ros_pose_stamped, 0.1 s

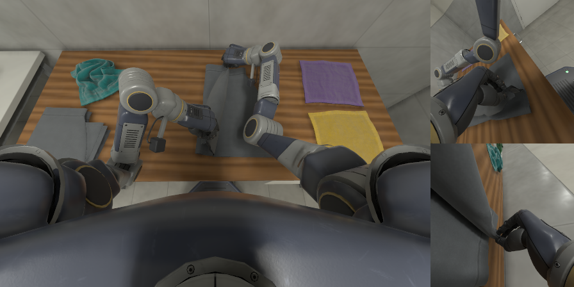R 705 -63 861, 56 12 -82, 16 95 26, 0, tips 17 38 124, 23 53 126, 5 52 126, -12 47 122, -27 49 109. L 286 34 959, 0 0 -100, -9 100 0, 0, tips 15 -44 124, 20 -60 125, 4 -58 126, -13 -53 121, -28 -55 110. Base. Head 0 69. Camera 89 0 1405, 36 0 -93, 0 -100 0
right_pose: {position: {x: 0.7052, y: -0.0634, z: 0.8608}, orientation: {x: 0.116, y: 0.947, z: 0.100, w: 0.283}}
right_gripper: {position: 0.0000}
right_thumb: {thumb_x: 0.0170, thumb_y: 0.0385, thumb_z: 0.1244}
right_index: {index_x: 0.0228, index_y: 0.0528, index_z: 0.1262}
right_middle: {middle_x: 0.0047, middle_y: 0.0519, middle_z: 0.1262}
right_ring: {ring_x: -0.0125, ring_y: 0.0469, ring_z: 0.1220}
right_little: {little_x: -0.0271, little_y: 0.0491, little_z: 0.1094}
left_pose: {position: {x: 0.2861, y: 0.0343, z: 0.9587}, orientation: {x: -0.043, y: 0.999, z: -0.002, w: 0.001}}
left_gripper: {position: 0.0000}
left_thumb: {thumb_x: 0.0145, thumb_y: -0.0440, thumb_z: 0.1236}
left_index: {index_x: 0.0202, index_y: -0.0596, index_z: 0.1250}
left_middle: {middle_x: 0.0043, middle_y: -0.0585, middle_z: 0.1256}
left_ring: {ring_x: -0.0126, ring_y: -0.0534, ring_z: 0.1212}
left_little: {little_x: -0.0276, little_y: -0.0554, little_z: 0.1095}
base: {forward: 0.0000, left: 0.0000, turn_left: 0.000}
head: {pan: -0.001, tilt: 1.201}

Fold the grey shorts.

right_pose: {position: {x: 0.7054, y: -0.0470, z: 0.8609}, orientation: {x: 0.116, y: 0.947, z: 0.101, w: 0.283}}
right_thumb: {thumb_x: 0.0191, thumb_y: 0.0713, thumb_z: 0.1079}
right_index: {index_x: 0.0190, index_y: 0.0334, index_z: 0.1173}
right_middle: {middle_x: 0.0050, middle_y: 0.0415, middle_z: 0.1207}
right_ring: {ring_x: -0.0125, ring_y: 0.0468, ring_z: 0.1220}
right_little: {little_x: -0.0270, little_y: 0.0491, little_z: 0.1094}
left_pose: {position: {x: 0.2862, y: 0.0509, z: 0.9582}, orientation: {x: -0.043, y: 0.999, z: -0.001, w: 0.000}}
left_thumb: {thumb_x: 0.0188, thumb_y: -0.0735, thumb_z: 0.1079}
left_index: {index_x: 0.0199, index_y: -0.0442, index_z: 0.1190}
left_middle: {middle_x: 0.0047, middle_y: -0.0475, middle_z: 0.1208}
left_ring: {ring_x: -0.0125, ring_y: -0.0535, ring_z: 0.1212}
left_little: {little_x: -0.0275, little_y: -0.0555, little_z: 0.1095}
base: {forward: -0.0001, left: -0.0141, turn_left: 0.000}
head: {pan: 0.000, tilt: 1.199}
